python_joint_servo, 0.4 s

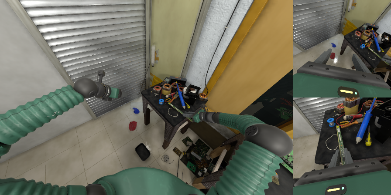R joints 39 48 17 94 59 40 58, 622 -273 42, 53 52 -67, 71 -71 0, 18. L joints 97 38 117 114 128 -46 27, 532 221 323, 68 -10 -73, -15 -99 0, 80. Torso joints 471. Base. Head 6 46. Camera 114 7 740, 69 7 -72, 10 -100 0
right.servo_j([0.679, 0.843, 0.294, 1.646, 1.035, 0.690, 1.011])
right.gripper.move(0.018)
left.servo_j([1.693, 0.658, 2.036, 1.988, 2.241, -0.801, 0.477])
left.gripper.move(0.080)
torso.move(0.471)
base.move(0.000, 0.000, 0.000)
head.move(0.100, 0.800)

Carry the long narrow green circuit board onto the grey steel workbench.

right.servo_j([0.702, 0.565, 0.278, 1.799, 1.041, 0.736, 1.155])
right.gripper.move(0.000)
